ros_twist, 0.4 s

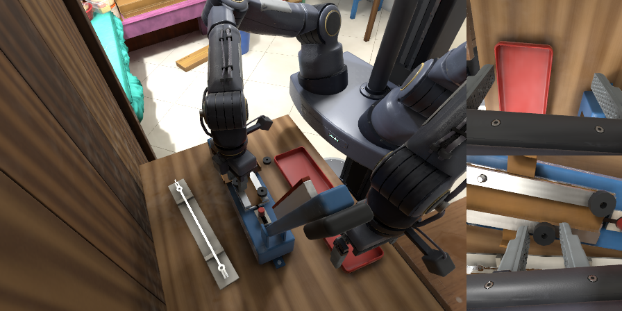R 514 87 105, 0 0 -100, -15 99 0, 33. L 390 366 126, 0 0 -100, 99 -13 0, 110. Base. Camera 658 457 666, -24 -60 -76, -88 47 -10

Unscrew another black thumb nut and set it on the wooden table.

right_twist: {linear: {x: 0.001, y: 0.001, z: 0.001}, angular: {x: -0.01, y: 0.00, z: -2.05}}
right_gripper: {position: 0.033}
left_twist: {linear: {x: 0.000, y: 0.000, z: 0.000}, angular: {x: 0.00, y: 0.00, z: 0.00}}
left_gripper: {position: 0.110}
cmd_vel: {linear: {x: 0.000, y: 0.000}, angular: {z: 0.000}}
